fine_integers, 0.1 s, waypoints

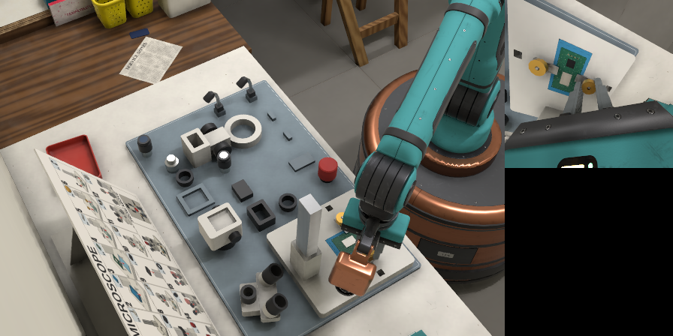R 656 308 53, 0 0 -100, -58 82 0, 23. Camera 1164 743 1183, -30 -51 -80, -85 53 -2
65628,30785,5329,9478,-29908,22,2320

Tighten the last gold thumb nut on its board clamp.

65744,30948,5329,9464,-29920,9,3720
